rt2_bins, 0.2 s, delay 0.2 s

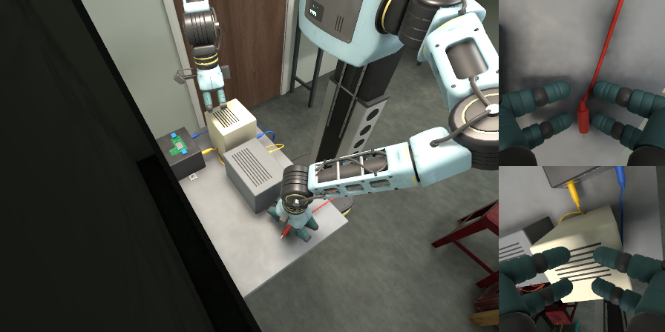R 460 -19 174, 4 16 -99, -26 -95 -17, 19, tips 19 -18 109, 19 18 109, -19 17 109, -19 -17 109. L 416 328 0, -5 -1 -100, -33 94 0, 19, tips 19 17 109, 19 -18 109, -19 -17 109, -19 18 109. Base. Camera 627 531 662, -25 -54 -81, -88 48 -4

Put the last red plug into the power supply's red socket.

0 128 128 128 128 128 128 212 128 128 128 128 128 128 128 128 128 128 128 128 128 128 128 128 128 128 211 128 128 128 128 128 128 128 128 128 128 128 128 128 128 128
